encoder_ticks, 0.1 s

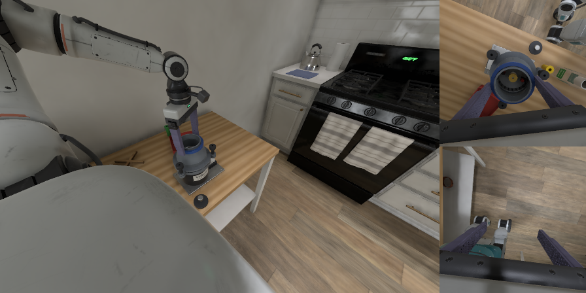R joints 139 52 -103 122 -52 97 -111, 312 -203 355, 0 0 -100, 0 -100 0, 128. L joints 0 120 -10 115 114 -68 -45, 348 441 207, 1 0 -100, -89 -45 -1, 107. Torso joints 369. Base. Head 45 42. Camera 129 59 565, 53 52 -67, 71 -71 0
3625,2640,875,3434,1462,3150,781,128,2046,3413,1930,3361,3344,1271,1534,107,369,0,0,2048,2558,2525

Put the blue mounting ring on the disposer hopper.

3626,2640,876,3433,1462,3150,781,128,2052,3411,1923,3365,3340,1277,1536,122,369,0,0,2048,2558,2525
